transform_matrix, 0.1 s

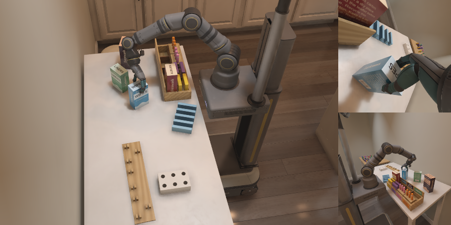R 504 16 127, 21 12 -97, -46 89 1, 57, tips 13 5 105, 18 74 106, 3 75 105. Base. Camera 529 1254 1373, -9 -64 -76, -99 14 1
matrix: -0.860 -0.464 0.213 0.504 -0.449 0.886 0.118 0.016 -0.243 0.005 -0.970 0.127; gripper: 0.057; thumb: 0.013 0.005 0.105; index: 0.018 0.074 0.106; middle: 0.003 0.075 0.105
base: 0.000 0.000 0.000

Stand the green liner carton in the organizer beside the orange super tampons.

gripper: 0.074; thumb: 0.013 -0.004 0.105; index: 0.018 0.082 0.105; middle: 0.003 0.083 0.105
